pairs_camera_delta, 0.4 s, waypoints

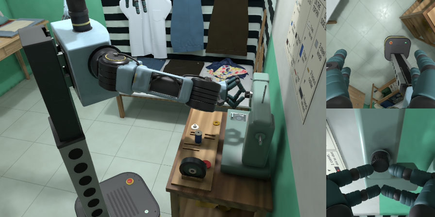R 340 -68 1053, 100 1 -9, 5 81 59, 20, tips 19 -17 108, 19 19 108, -19 8 104, -19 -8 104. L -133 -495 1262, 5 80 59, 48 50 -72, 112, tips 19 66 131, 19 -66 131, -19 -66 131, -19 66 131. Base. Camera 819, -5 -80 -59

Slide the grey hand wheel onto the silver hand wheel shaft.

R: position x=-20 y=-3 z=+5 rotation rx=+8.1 ry=-1.5 rz=+2.6 grip=+79 thumb thumb_x=+0 thumb_y=-42 thumb_z=+23 index index_x=+0 index_y=+43 index_z=+23 middle middle_x=+0 middle_y=+49 middle_z=+27 ring ring_x=+0 ring_y=-49 ring_z=+27 | L: position x=-1 y=+0 z=+0 | base forward=+0 left=+0 turn_left=+0.0
